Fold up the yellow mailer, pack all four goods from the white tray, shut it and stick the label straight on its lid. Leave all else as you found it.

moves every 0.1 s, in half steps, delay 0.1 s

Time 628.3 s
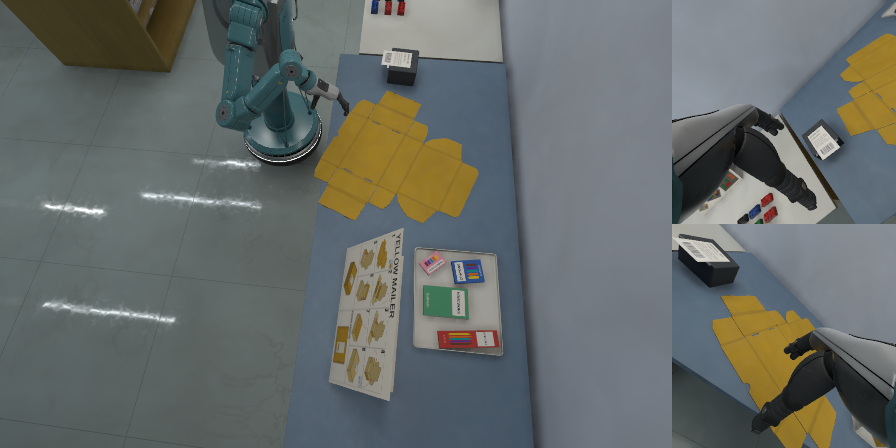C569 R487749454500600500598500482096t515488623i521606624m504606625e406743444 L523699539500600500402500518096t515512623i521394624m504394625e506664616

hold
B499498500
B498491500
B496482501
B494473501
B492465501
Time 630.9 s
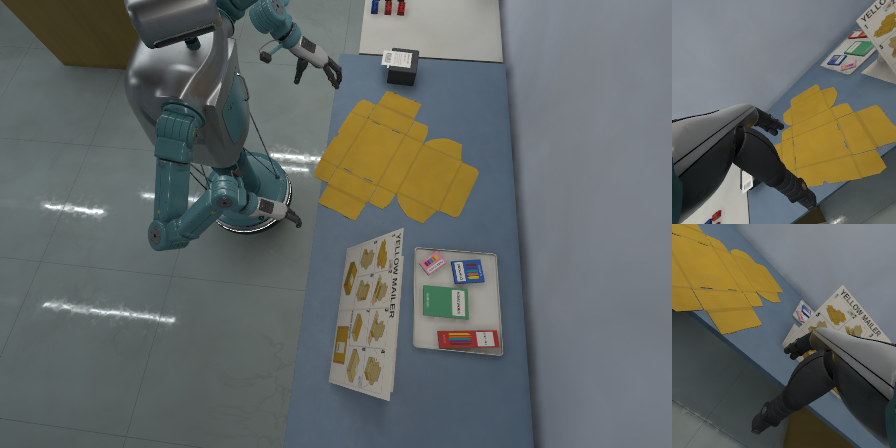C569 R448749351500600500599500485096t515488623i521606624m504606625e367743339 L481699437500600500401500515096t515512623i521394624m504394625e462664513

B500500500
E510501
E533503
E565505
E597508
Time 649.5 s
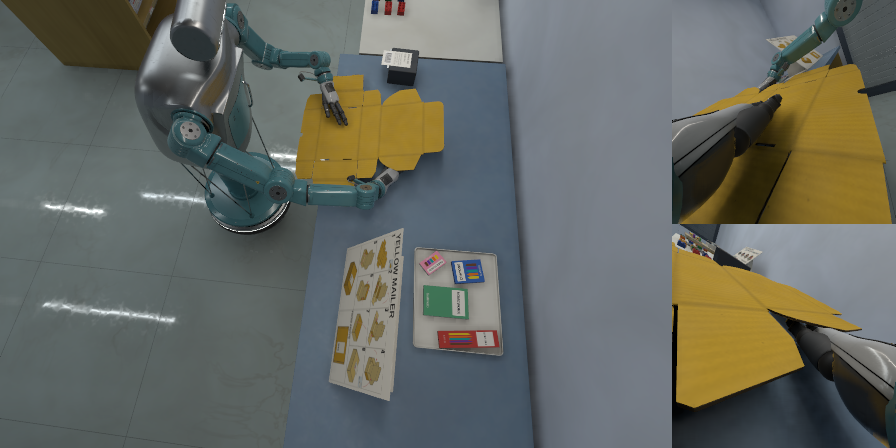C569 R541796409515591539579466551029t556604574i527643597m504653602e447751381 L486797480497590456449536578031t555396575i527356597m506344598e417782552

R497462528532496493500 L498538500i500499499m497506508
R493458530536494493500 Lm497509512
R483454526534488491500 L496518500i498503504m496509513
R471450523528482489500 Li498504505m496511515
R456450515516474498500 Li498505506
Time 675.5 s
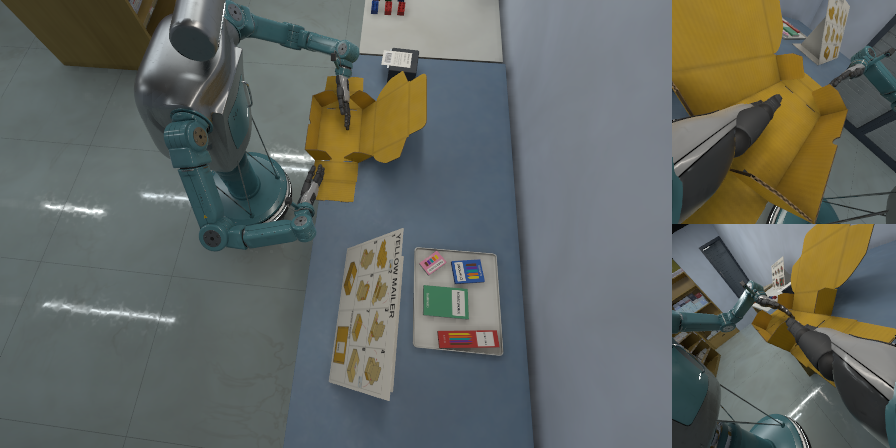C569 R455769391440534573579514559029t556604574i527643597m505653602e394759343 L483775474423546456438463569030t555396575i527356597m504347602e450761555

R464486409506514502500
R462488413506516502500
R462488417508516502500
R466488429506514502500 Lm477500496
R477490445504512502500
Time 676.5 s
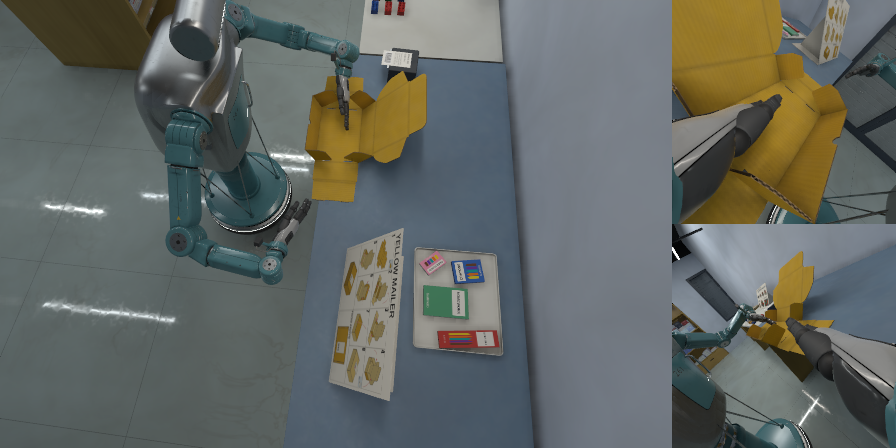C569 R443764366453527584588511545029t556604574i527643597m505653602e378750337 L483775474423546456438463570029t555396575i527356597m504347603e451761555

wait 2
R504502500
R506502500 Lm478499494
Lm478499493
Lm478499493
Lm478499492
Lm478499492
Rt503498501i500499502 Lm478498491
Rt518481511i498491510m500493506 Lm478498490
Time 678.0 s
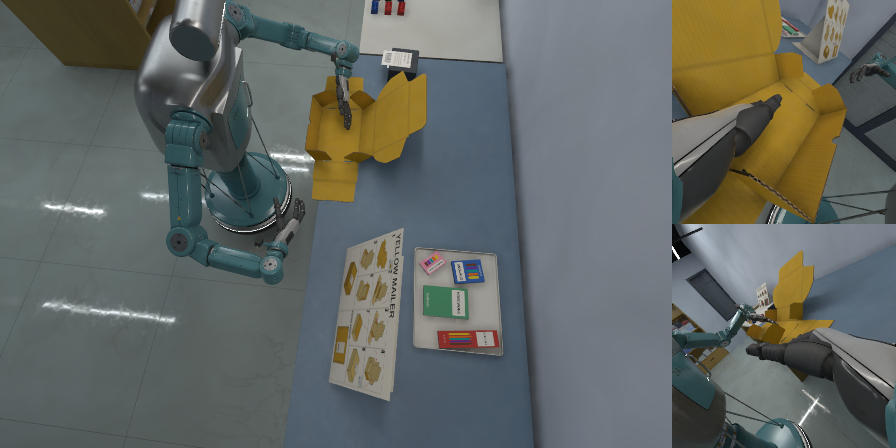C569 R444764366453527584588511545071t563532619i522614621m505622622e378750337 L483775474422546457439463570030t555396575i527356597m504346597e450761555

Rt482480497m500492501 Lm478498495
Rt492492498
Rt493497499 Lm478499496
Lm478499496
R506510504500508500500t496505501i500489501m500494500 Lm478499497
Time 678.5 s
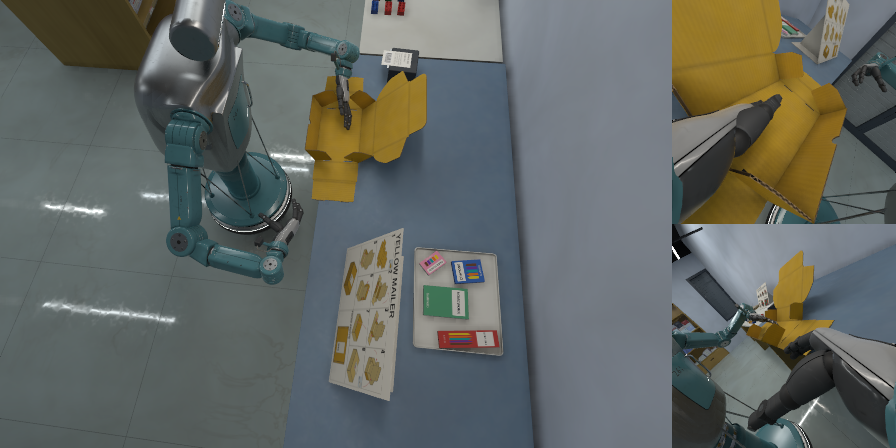C569 R444764366453527584588511545096t517488623i521606624m504607625e378750337 L483775474422546457439462570030t555396575i527356597m504346598e451761555

R512524512502522496500t499510501i500484501m500488500
R516534518504534494500t499515501i500485501m500488500e454522519 Lm478499496
R516538518506536494500t500513500i500493500m500488500 Lm478500496
R518540518504536494500m500494500 Lm478500496
R519540520504538494500t500508500i500490500m500496500 Lm478500497
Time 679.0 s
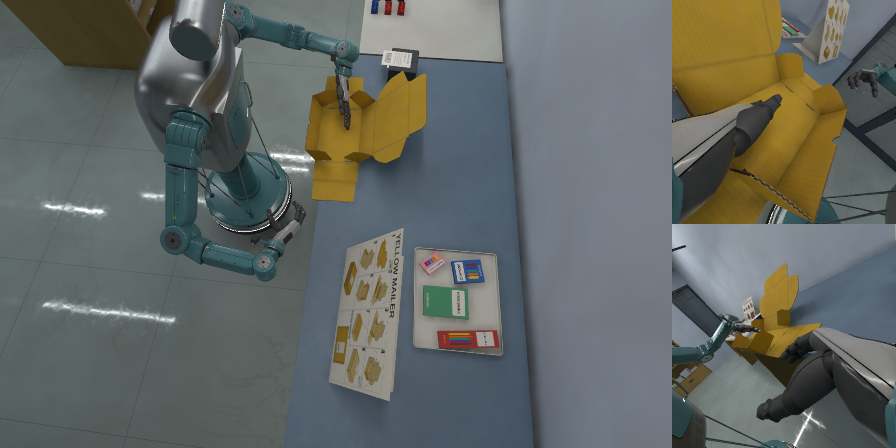C569 R447771370475526593597507524071t515504624i521589625m504591625e368756342 L483775474423546456439463570030t555396575i527356597m504346600e450761555

R517540520504538494500t500502500i500497500m500498500 Lm478500497
R517540520504536494500t500504500i500497500
R519540520504536496500t500501500i500502500m500496500
R519540522504536496500t499500500 Lm478499495
R517538522504536494500t500499500
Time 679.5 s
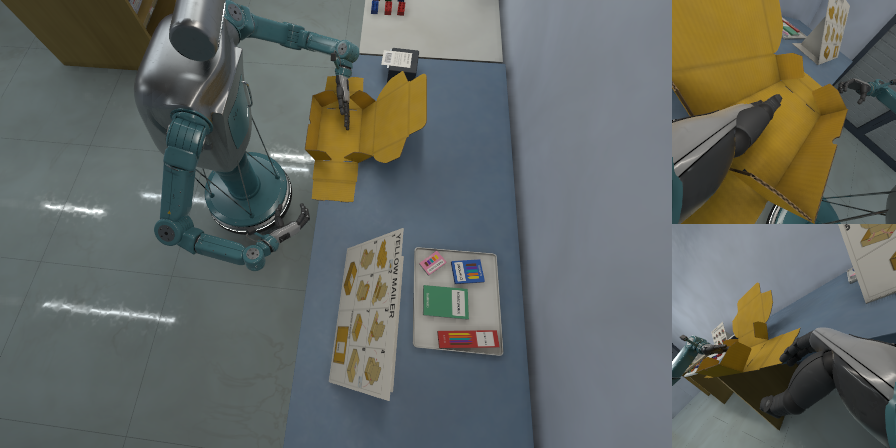C569 R453781375509523597600501490061t515509624i521584625m504587625e357766355 L483775474423546456438463569030t555396575i527356597m504346601e450761555

R517538522504538494500i500501500
R519540524504538494500 Lm478500496
R519540528504536494500
R521534535504528496500
R523522543502518498500e493516540 Lm478500495
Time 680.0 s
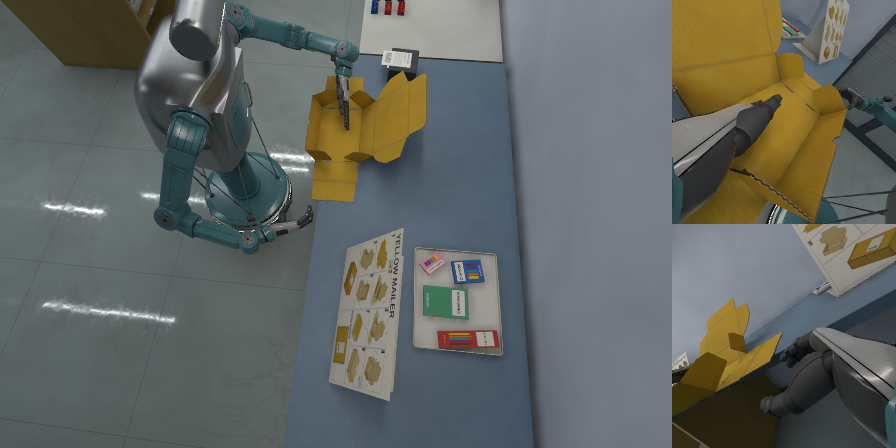C569 R459791381541518589591497458062t515508624i521585625m504586625e350775374 L483775474423546456438463569030t555396575i527356597m504346601e450761555

R523510547
R521506547500502500500 Lm478499494
R517488536496498496500 Lm478501496
R508462516486490486500 Lm478501497
R504444502479484481500 Lm478502497
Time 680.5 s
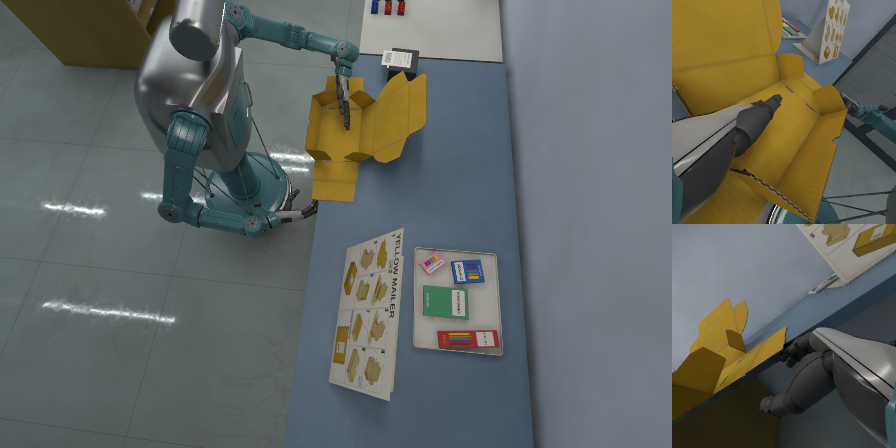C569 R463791392546518587589493455061t515508624i521585625m504584625e351776376 L483775474423546456438463569030t555396575i527356597m504346600e450761555

R506440498477482477500
R508446502475482475500m500503500 Lm478502498
R508454504475482473500 Lm478500496
R510460508477484473500
R512466510477484473500 Lm478502498
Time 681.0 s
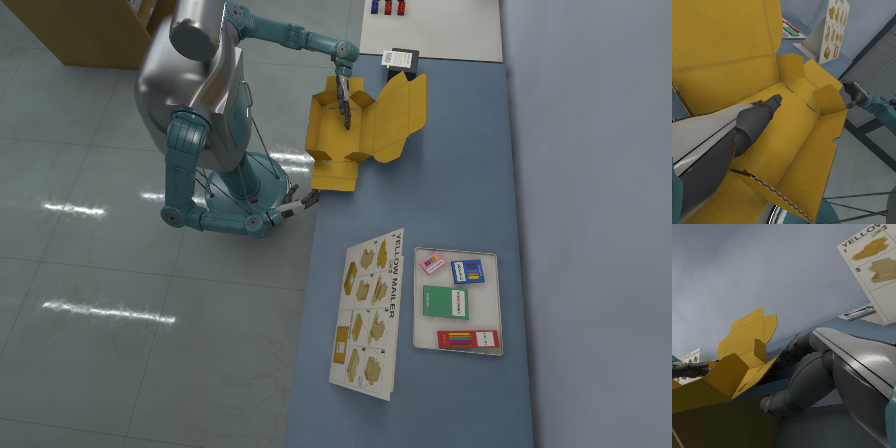C569 R464778392537528588590465473062t515508624i521585625m504586625e357777372 L483775474423546456438463569030t555396575i527356597m504346601e450761555

R514470512477482473500 Lm478502499
R516472512477482473500
R518472514477482475500
R518472518479482475500i501502501
R521474519479480475500
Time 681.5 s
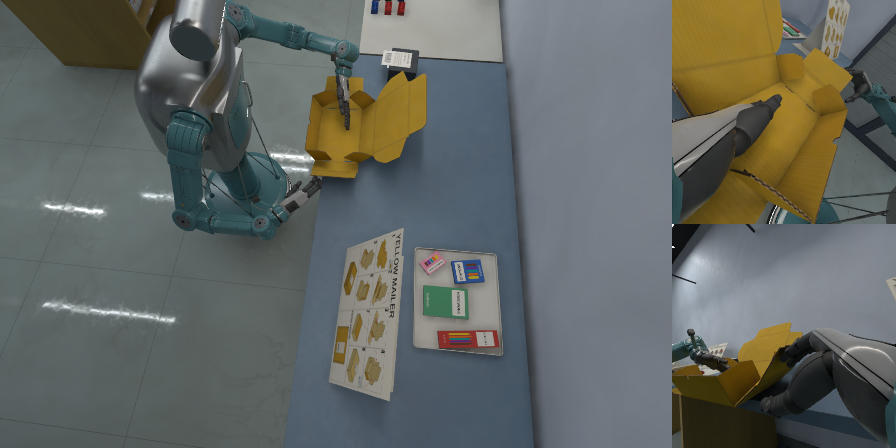C569 R467771395532537587582442495062t515508624i521584625m504586625e365779369 L483775474423546456438463569030t555396575i527356597m504346602e450761555

R523476519477480475500
R525478519477480477500
R527478523477480477500 Lm479502497
R529476531477480477500i500502499
R529472543477482479500 Lm479502498
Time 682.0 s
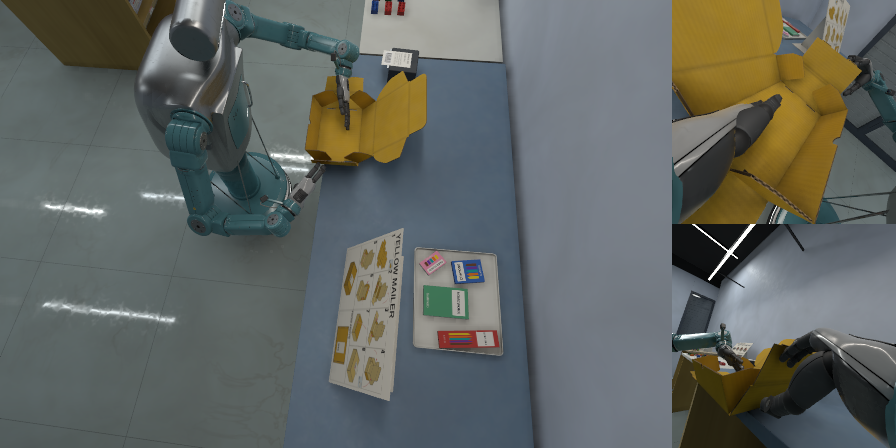C569 R473764401526549583563426524062t515508624i521585626m504586625e382779364 L484775474423546456438463569030t555396575i527356597m504346601e450761555

R527474555484486484500 Lm479503499
R524478561492492492500
R521492537
R522510493 Lm479504501
R527528455 Lm479503501
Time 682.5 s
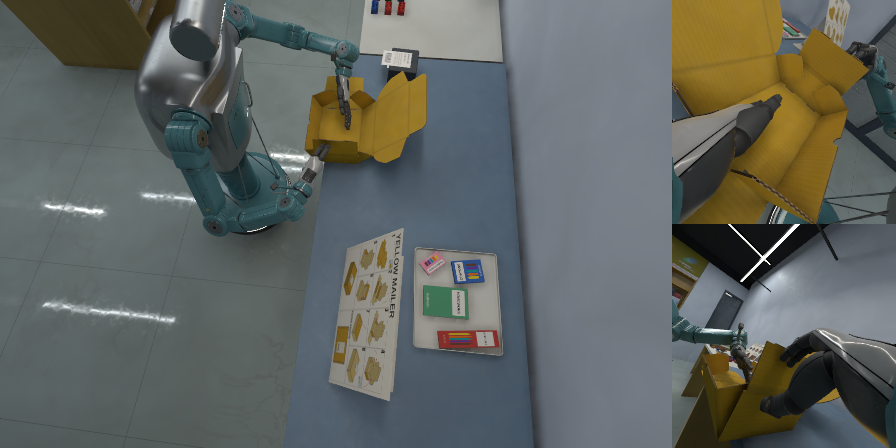C569 R478759413523555580553423537062t515508624i521586625m504586625e391778364 L484775474423546456438463569030t555396575i527356597m504347600e450761555

R534538433
R538542423
R538544421
R534540429 L500504504
R529532443i500499500 L500482504
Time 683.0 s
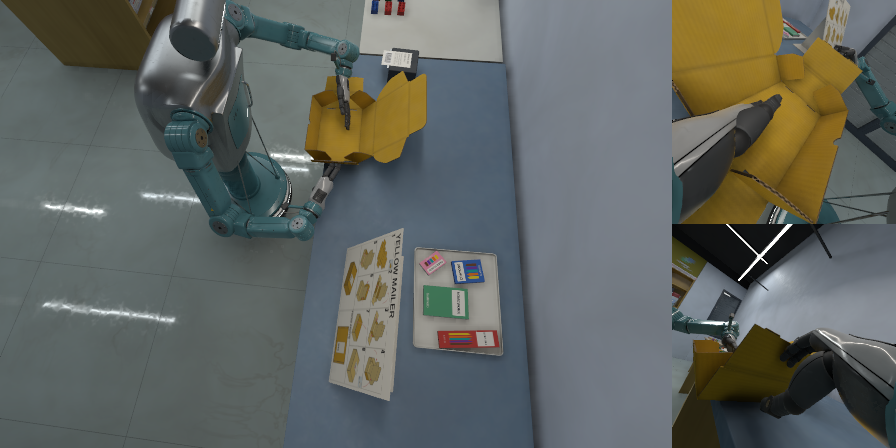C569 R487768396523554581553423537063t515508624i521586625m504586625e398776362 L484775474423546456438463569030t555396575i527356597m504347602e450761555

R519522463 L500458508506494514500m480503500
R508510484 L500438516498486514500
L501428520488480512500m502500501
L501428522482476510500m516498501
L503430522478474509500m518498501e473492541
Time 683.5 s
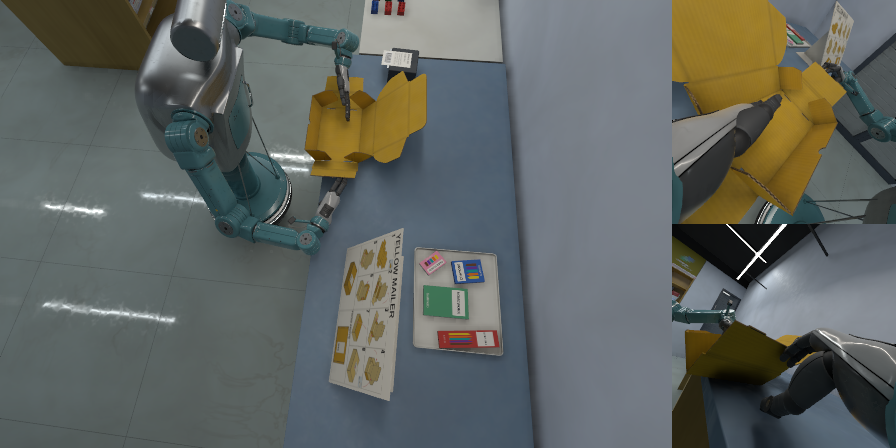C569 R491773388523555580553423537062t515508624i521585625m504586625e403774361 L484761476425538446434461564029t555396575i527356597m487348602e449758561

L505430522478472509500m513499500
L513436520478472511500
L522446515480470511500
L534456513484468510500
L544462509486468510500m501500500
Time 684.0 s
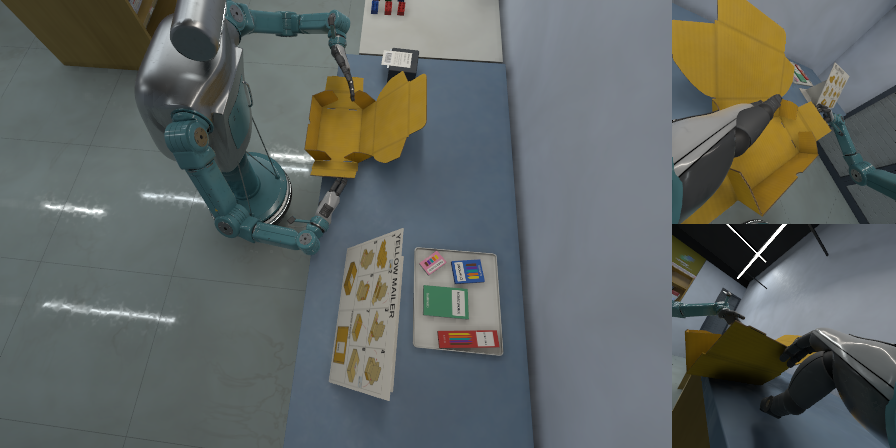C569 R491773388523555580553423537062t515508624i521585625m504586625e403774361 L488743481440521423421466552030t555396575i527356597m504347602e443757569

L548468507488470510500
L548472507488472510500
L534480505492480508500
L516492502496490504500
hold
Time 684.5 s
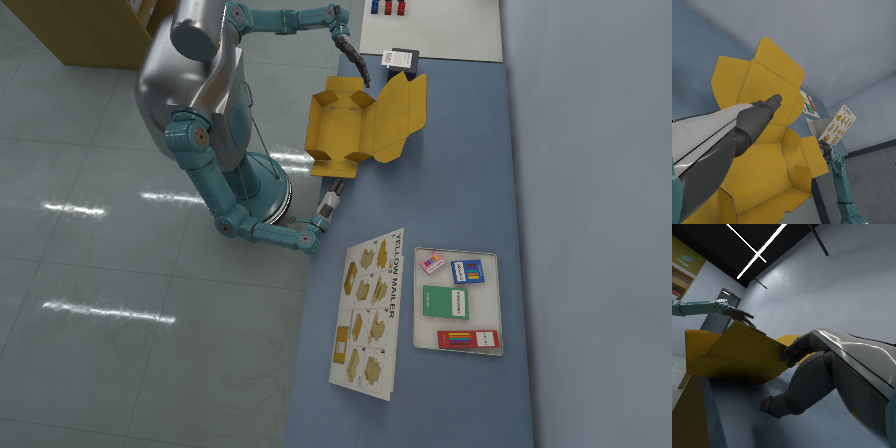C569 R491773388523555580553423537062t515508624i521585625m504586625e403774361 L499736482458509410414463536030t555396575i527356597m504347602e443756569

hold
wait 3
R498500498
hold
R500500500
hold
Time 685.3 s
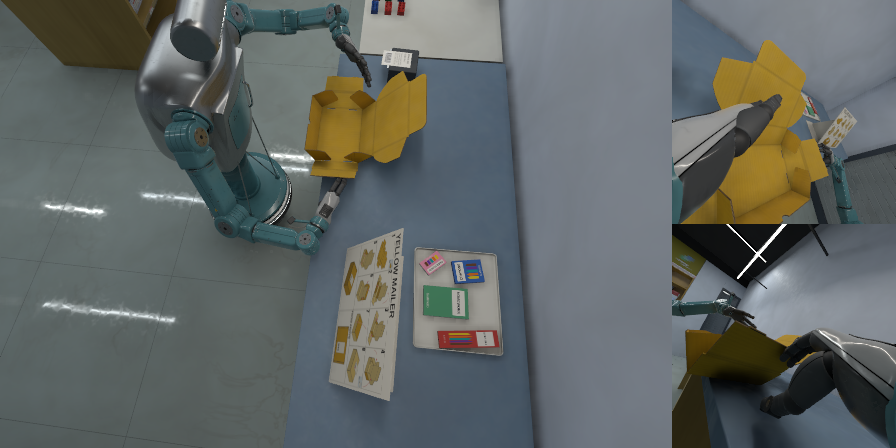C569 R491773388523555580553423537062t515508624i521585625m504586625e403774361 L500736482459508409414463536030t555396575i527356597m504347602e443756569

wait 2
Lt514508503i499502502m500501501
Lt529536517i497506506m500505503
Lt523570533i496509508m500511505
Lt489596537i496509507m500516504
Lt444602520i497508505m500514502
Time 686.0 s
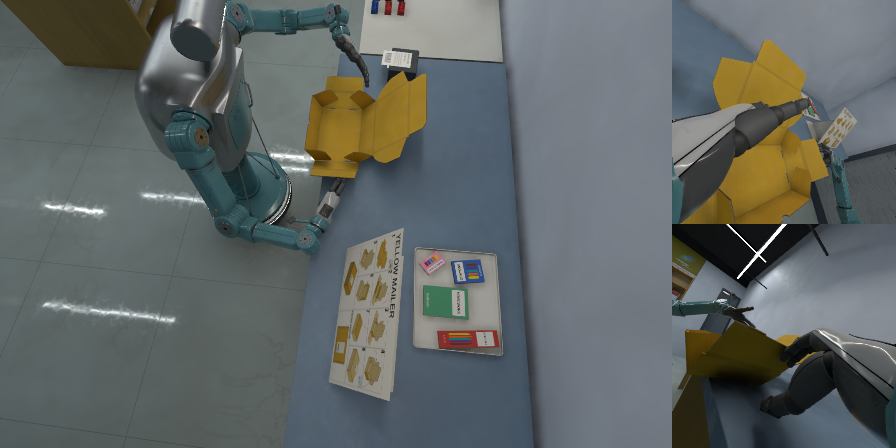C569 R491773388523555580553423537062t515508624i521585625m504586625e403774361 L500736482459508409414463536083t580460607i523365604m504359608e443756569

Lt438574502
Lt457541490m500505500
Lt481517490
Lt492506494
Lt498502497
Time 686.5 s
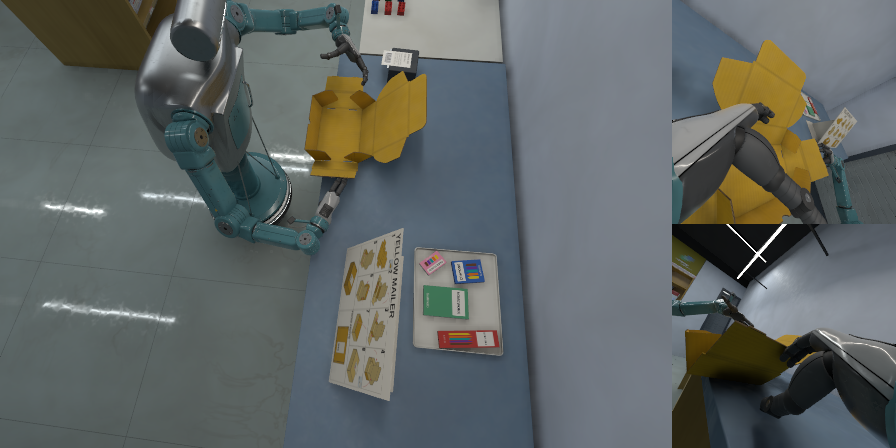C569 R491773388523555580553423537062t515508624i521585625m504586625e403774361 L500736482459508409414463536096t517536608i521370607m505369608e443756569

L502504502500500498500t498500499
L508522502496500488500t499500499
L516542504489502476500
L520556505487504470500
L522560505487504466500
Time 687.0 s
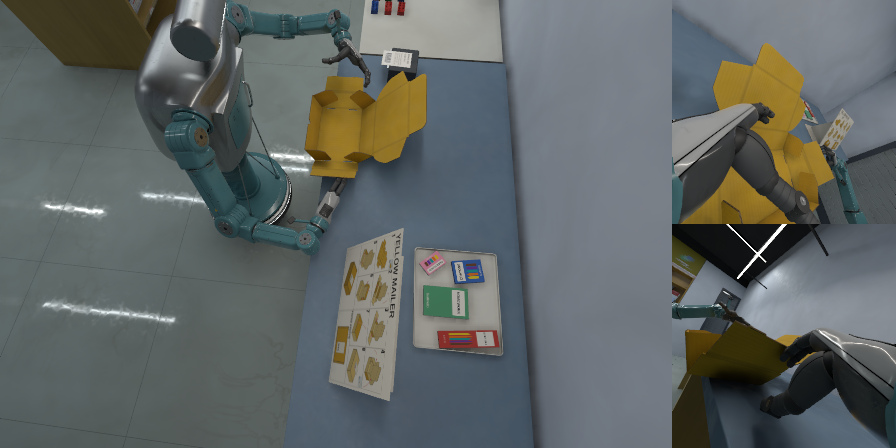C569 R491773388523555580553423537062t515508624i521585625m504586625e403774361 L502743483459509409410478539096t515536606i521370607m505369608e440763566

L522560503485502466500
L518560504485502468500
L508560506489502472500
L494558506493502478500
L482546504496502488500
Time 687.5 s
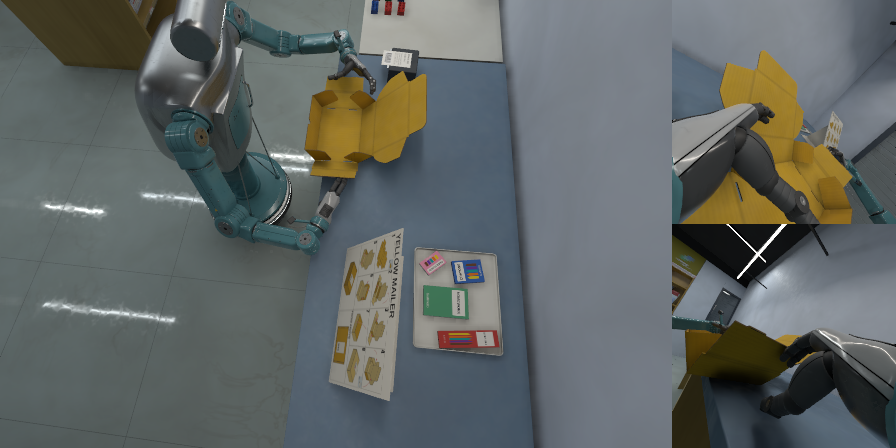C569 R491773388523555580553423537062t515508624i521585625m504586625e403774361 L505759484459510409409506541096t515536606i521370607m505369608e435773556

L472532503
L466520501
L464512499
L464508495500502500500
L464508493500504500500
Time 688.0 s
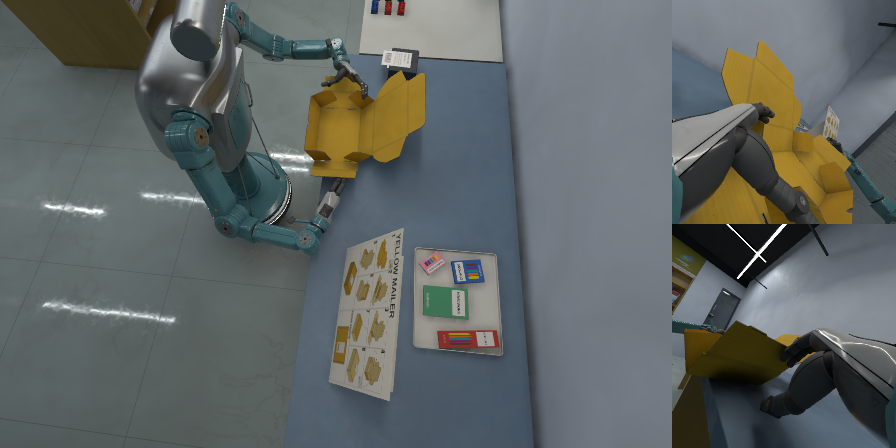C569 R491773388523555580553423537062t515508624i521585625m504586625e403774361 L498764484459510409410508542096t515536606i521370607m505369608e429776556

L468510491500508500500m498501500
L472514489500512502500
L476518485500514502500
L482520482502512504500m496502501
L492514488m495502501
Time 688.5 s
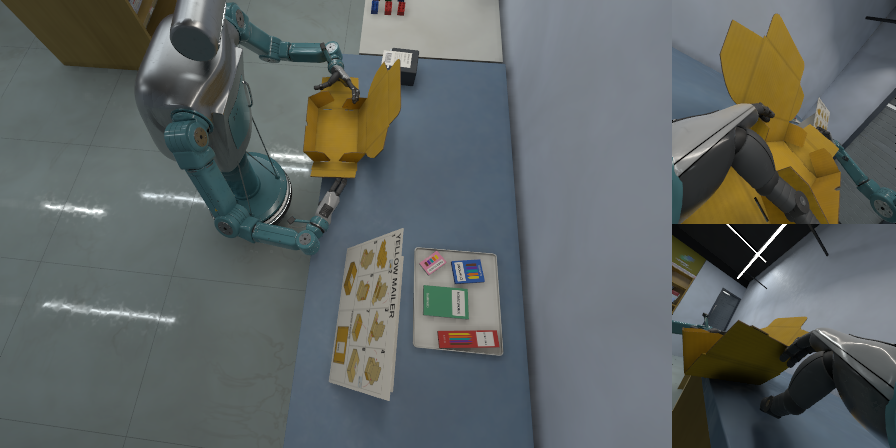C569 R490773388523555580553423537062t515508624i521585625m504586625e403774361 L490767481451511413414510550096t515536606i521370607m508369607e425777556

L498510496
L500508500m494501501
Lm493501501
hold
L502508502500500506500m492501500
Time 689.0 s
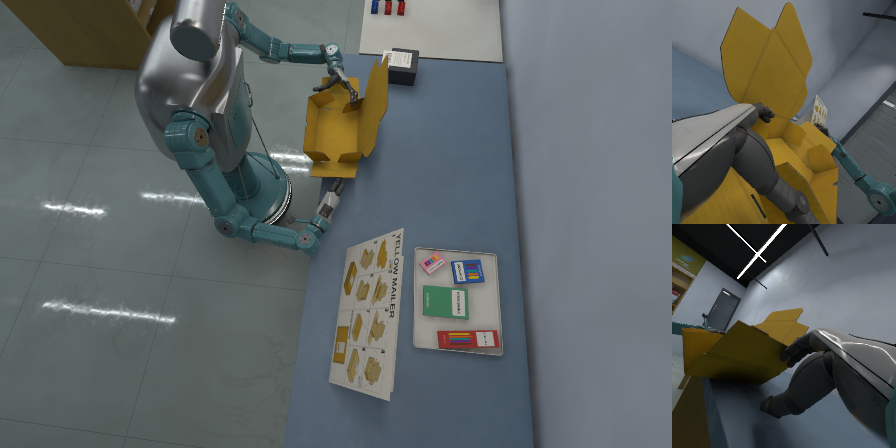C569 R490773388523555580553423537062t515508624i521585625m504586625e403774361 L489767480450511414414511551096t515536606i521370607m508370608e425777556

Lm492500500
R502494508 Lm491500500
R503482524500498500500 L502508500502500506500m490500500
R503474538
R505468544500498500500e500500500 L502508502
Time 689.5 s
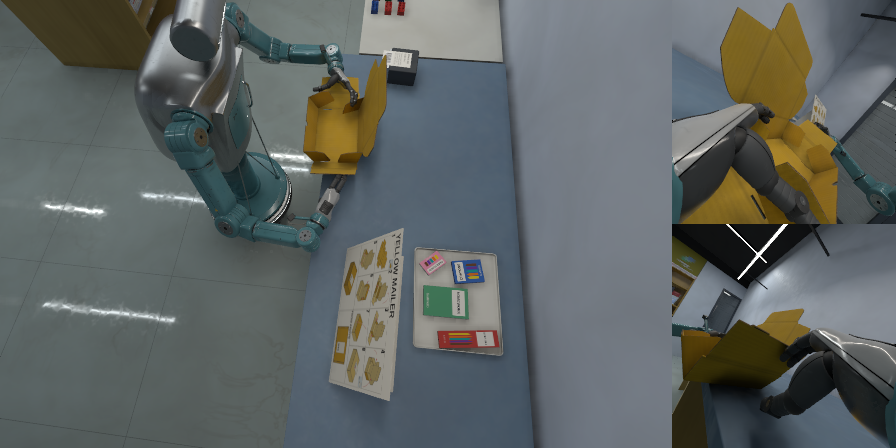C569 R491770391523555581552423537062t515508624i521585625m504586625e403774361 L489767480450511414415511551096t515536606i521370607m505370608e425778555

R505466546500498500500 Lm491500499
R505464546500496500500
R505466544
R505470540500498500500
R505480530 L498512502500496506500m492501500
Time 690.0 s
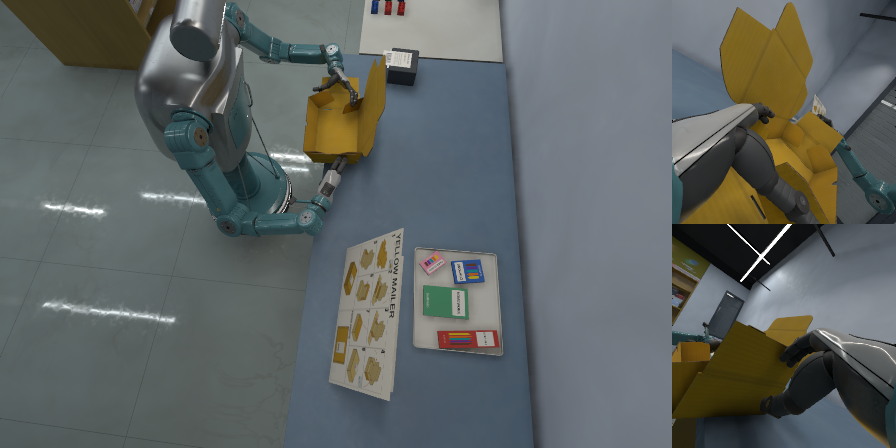C569 R492761404521555581552424539062t515508624i521584625m504586625e405774362 L489767480450511414415512551096t515536606i521370607m504369608e425778555

R502490514 L490516500500490504500
Ri499502501 L484518500500486504500
L482520500498486504500
L484520498498484504500
Ri500501500 L488518494500478506500
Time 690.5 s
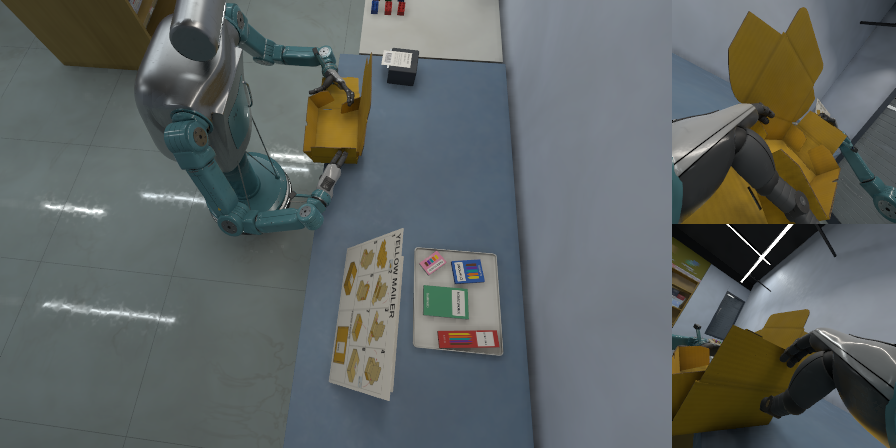C569 R492759405521555581552424539062t515508624i520585626m504586625e405774362 L485769480458511410411516543096t515536606i521370607m504370609e418779556

L492516492500474508500
L498516488500470508500m493499499
Ri501501499 L502514490500476508500
hold
R502500502500498500500 Lm492499499
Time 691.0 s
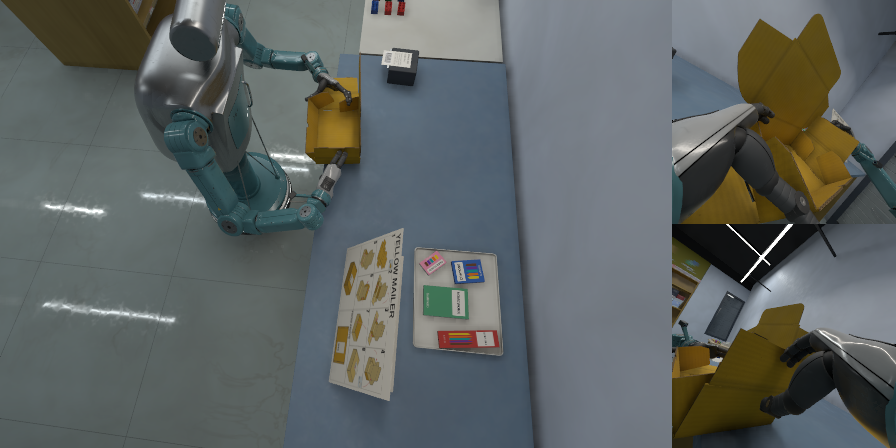C569 R492759405521555581552424539062t515508624i521586625m504586625e405774363 L484770477478512403404517524096t515537606i521370607m504370608e406782554

Ri501500500
hold
Lt493497504
Lt489490509
hold
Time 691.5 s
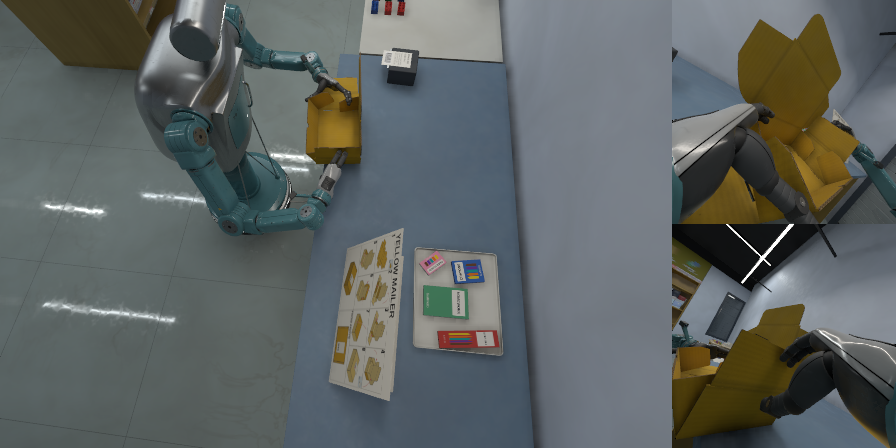C569 R492759405520555581551423539062t515508624i521585625m504586625e406774363 L484770477478512403404517524096t510534610i521370607m504370608e406782554

L504510498498498508500t497495504
Lt503502499
Lt506504498m491499499
hold
Lt492494503m492500499
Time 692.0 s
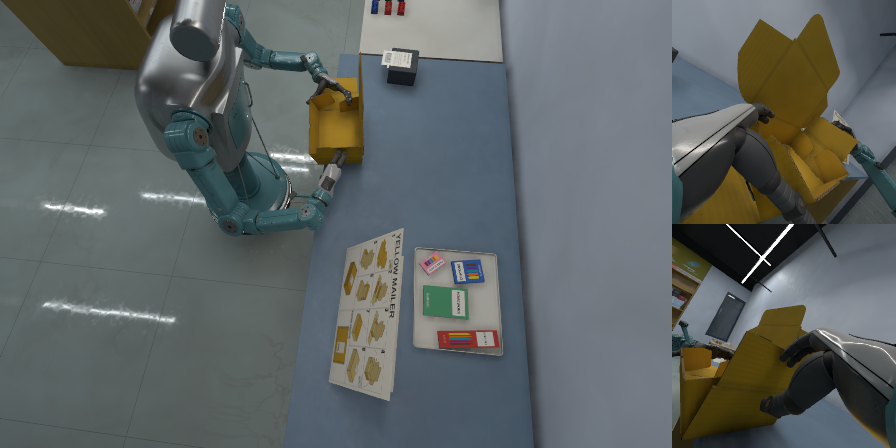C569 R492759405520555581551423539062t515508624i521585625m504586625e406774363 L484770476478511403404517523096t511532612i521370607m504369608e405782554

hold
R502502500
Ri500500501 Lt499502498m492499499
Lt502505497
Ri499500500 Lt496498500
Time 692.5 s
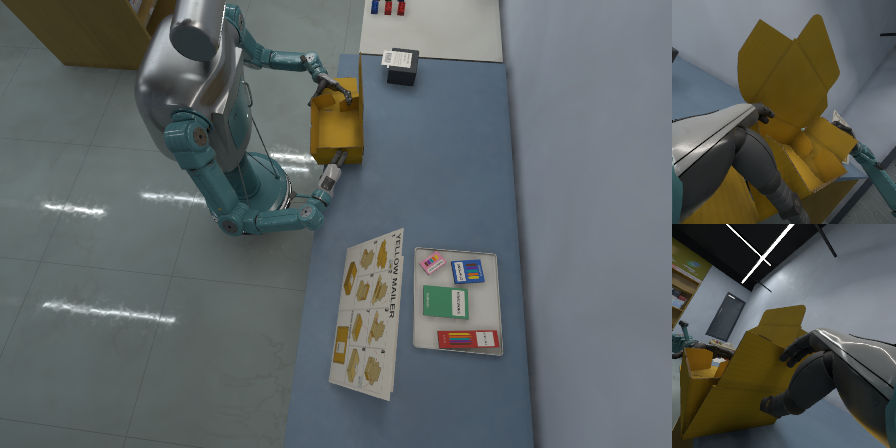C569 R492759405520555581551423539062t515508624i522585626m504586625e406774363 L484770476478511403404517523096t503527614i521370607m504369607e405782554

Lm492500500
Lt494495502
Lt497490504
Lt499482506
Lt502478506
